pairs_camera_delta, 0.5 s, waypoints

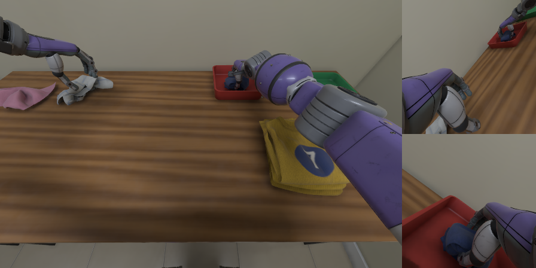R 156 -241 708, -2 36 93, -6 -93 36, 50, tips 15 14 124, 21 80 125, 4 80 125, -12 80 122. L -348 -162 463, 3 55 83, -46 75 -48, 50, tips 14 -14 124, 21 -79 126, 4 -80 126, -13 -80 122. Base. Head 0 52. Camera 436, 0 -62 -78

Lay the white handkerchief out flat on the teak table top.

R: position x=+0 y=-1 z=-2 grip=+14 thumb thumb_x=+0 thumb_y=-8 thumb_z=+0 index index_x=+0 index_y=+7 index_z=+0 middle middle_x=+0 middle_y=+7 middle_z=+0 ring ring_x=+0 ring_y=+7 ring_z=+0 | L: grip=+1 thumb thumb_x=+0 thumb_y=+0 thumb_z=+0 index index_x=+0 index_y=+0 index_z=+0 middle middle_x=+0 middle_y=+0 middle_z=+0 ring ring_x=+0 ring_y=+0 ring_z=+0 | base forward=+0 left=+0 turn_left=+0.0 | head pan=-0.1 tilt=+0.0
